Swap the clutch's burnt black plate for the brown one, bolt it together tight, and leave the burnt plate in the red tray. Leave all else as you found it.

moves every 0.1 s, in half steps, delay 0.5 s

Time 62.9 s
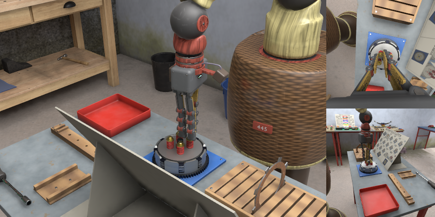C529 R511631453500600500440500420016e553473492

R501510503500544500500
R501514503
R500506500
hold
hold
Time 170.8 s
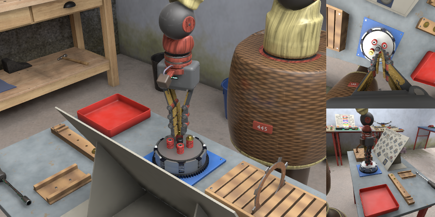C529 R505633459500600500408500539007e550475495

R501498504498376499500
R501498504498376499500
R501498504500376500500
R499498502500376500500
R499498502501376498500
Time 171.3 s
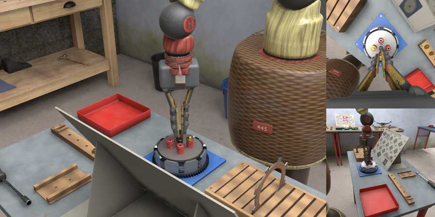C529 R505633459500600500401500484006e550475495

R499498502501376498500
R499498502500376500500
R499498502500376500500
R499498502500376500500
R499498502500376500500
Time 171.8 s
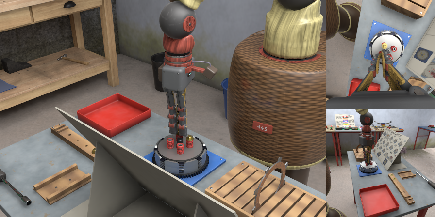C529 R505632460500600500470500404006e550475495

R499498502500376500500
R500498500500374500500
R502498501500374500500
R502498501501376498500
R502498501501376498500
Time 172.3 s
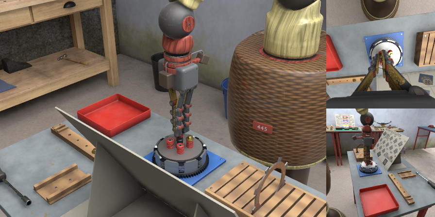C529 R505632460500600500572500431006e550475495

R502498501500376500500
R502498501500376500500
R502498501500376500500
R501498503498376499500
R501498503498376499500
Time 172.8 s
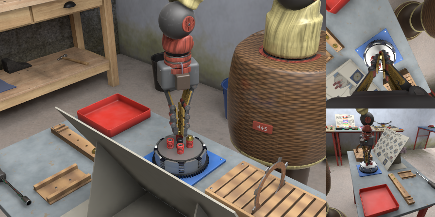C529 R505632459500600500594500535006e550475495

R501498503500402500500
R501498503500450500500
R501500503500486500500
hold
hold
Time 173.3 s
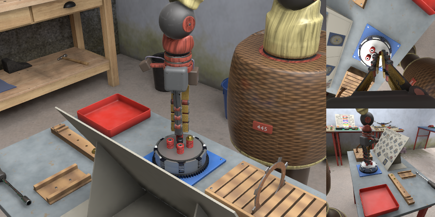C529 R505632459500600500510500599006e550475495

R501498503500500500510
Re487500487
hold
hold
hold
hold
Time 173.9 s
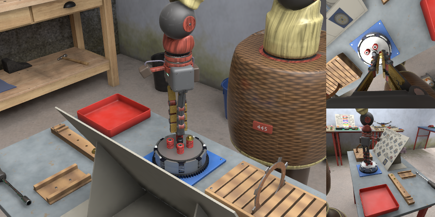C529 R505632459500600500477500597006e550475495

R501496503500522500500
R501486503500560500500
R499484502500588500500
R499486502500596500500
R501500503500596500500
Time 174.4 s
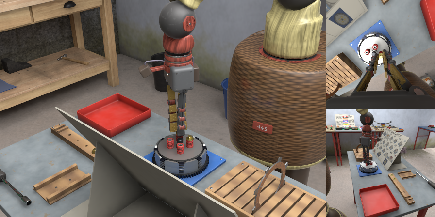C529 R505632459500600500476500597016e549475494

R500510500500596500500
R500514500500576500500
R499506502500540500500
R501500503
hold
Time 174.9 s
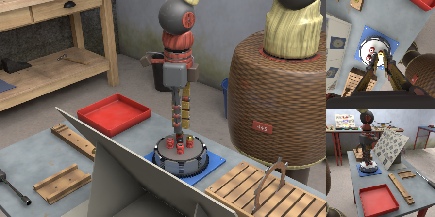C529 R505630459500600500537500593016e550474495

hold
R501500503500498500492
R501500503500498500492
R502500501500500500492
hold
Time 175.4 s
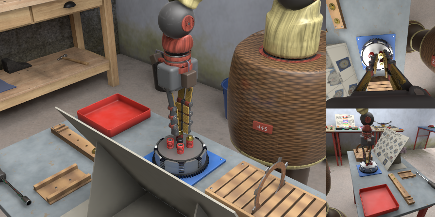C529 R505632459500600500573500568016e549475495

hold
R501500503500498500487
hold
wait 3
R501500503500474500500
R502498501500432500500
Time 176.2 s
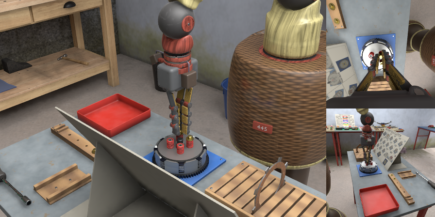C529 R505632459500600500573500568008e549475494

R502498501500398500500
R502498501500386500500
R501496503500410500500
R501494503500454500500
R502492501
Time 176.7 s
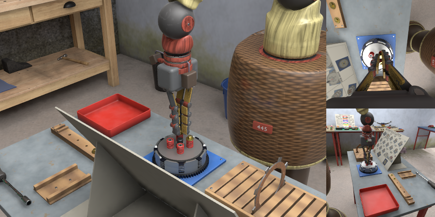C529 R505632459500600500569500572006e549475494

hold
hold
hold
hold
hold
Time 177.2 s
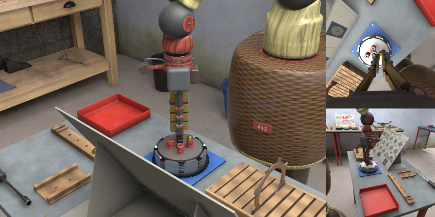C529 R505632459500600500500500600006e549475494

hold
hold
R502496501
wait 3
R499482502
R497466503
R482462505
R461470508500506500500
R431488511500544500500
R408504516500584500500
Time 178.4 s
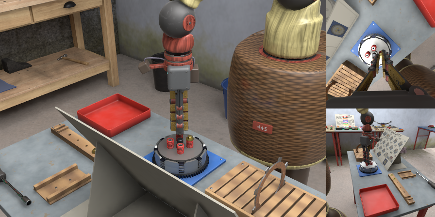C529 R505632459500600500500500600006e550474494

R397514519500604500500
R395512518501608503500
R399512520501608503500
R401512520501608503500
R401512520501610503500
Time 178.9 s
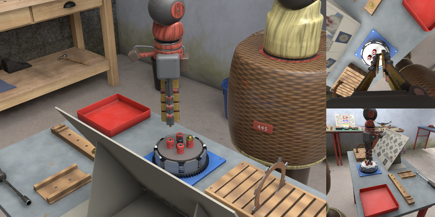C529 R497625460500600500512500599006e549473497

R401512520501610503500
R403512519501608503500
R406512516501608503500
R424516515501610503500
R444520511501602503500
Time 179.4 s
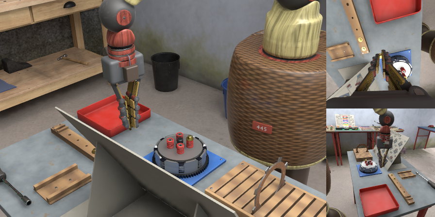C529 R470629465501600500588499547006e532482497

R468530506501566503500
R487536502
R500536500
R504530501
R504518501
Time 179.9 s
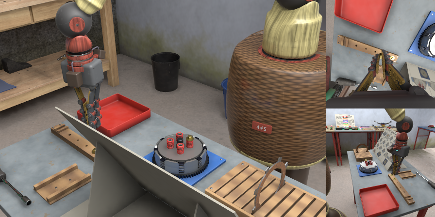C529 R445634469501600500588499453006e517493498

R504508501
hold
hold
R504498501
hold
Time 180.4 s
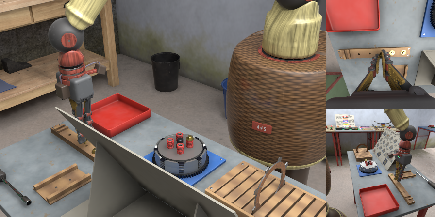C529 R440643470500600500571500429006e511501497

R503498503
R501498503
R500498500
R499498497
R499498496
R502498494
R504498495
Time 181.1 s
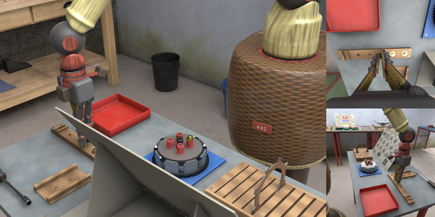C529 R440645470500600500571500430006e511501497

R505498497
R504502499
R502506501
hold
hold
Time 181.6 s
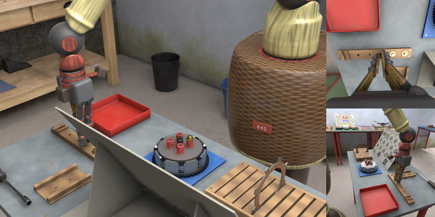C529 R440645470501600501571500430006e510502497

R503502499
R504500499
R504500501
hold
R503498503
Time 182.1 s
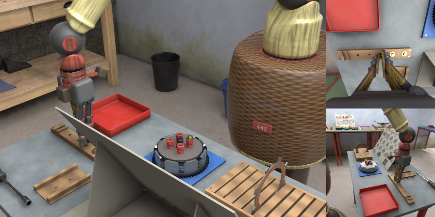C529 R440645470500600500571500430006e510502497

R499498502
hold
R498494499
R499494497
R499494496
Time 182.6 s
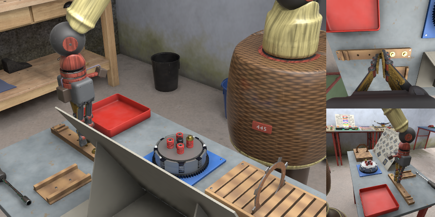C529 R440645470500600500571500430006e511502497

R502494494
hold
R503494497
R504494499
R502496501
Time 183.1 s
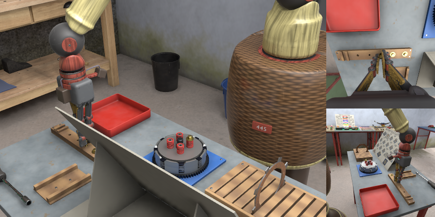C529 R440645470501600500571500430006e510502497

R500496500
hold
hold
R500500500
R500506500
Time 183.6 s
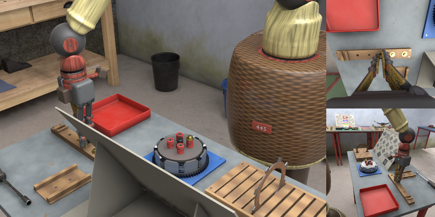C529 R440645470500600500571500430006e511502497

R501508498
R501508498
hold
hold
hold
R501496498499500502510
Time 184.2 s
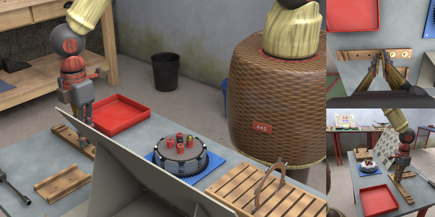C529 R440646470501600500571500430006e510503497

hold
hold
hold
hold
hold
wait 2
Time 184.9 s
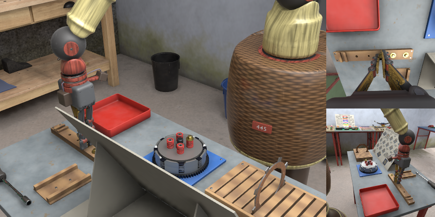C529 R440647470500600500571500430006e510503496

R504488501
R504468501
R511442499500522500500
R525420495500562500500
R554428490500592500500
R584452481500602500500
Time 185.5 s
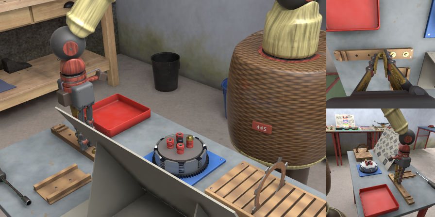C529 R440647470500600500571500430016e510503496

R606478478501604498500
R612484473501604498500
R612486473501604498500
R611486475500604500500
R611486475500604500500
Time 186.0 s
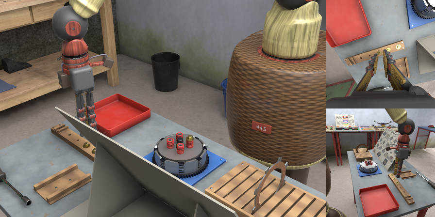C529 R445634469499600500540500409016e517493498

R611486475501604498500
R614486474501604498500
R612486473500604500500
R605486475500604500500
R595490479499604497500
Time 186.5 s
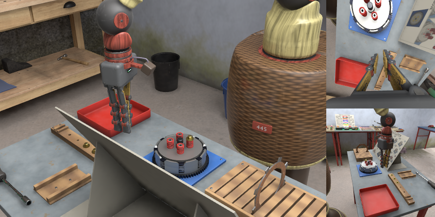C529 R473630462499600500451500413016e534481496

R573502484499582497500
R540522492499542497500
R514532496
R504530501
R499516502
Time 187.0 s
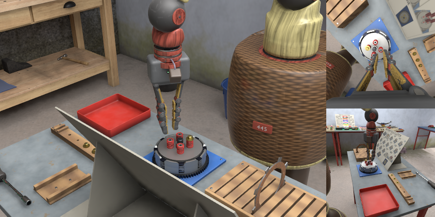C529 R501627455499600501401499488016e551473495

hold
hold
R501500503500500500492
R501500503500500500484
hold
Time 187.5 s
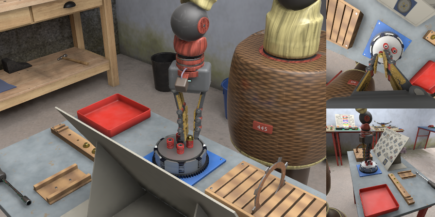C529 R511632453500600500403500524016e553475491

hold
hold
hold
hold
hold
hold
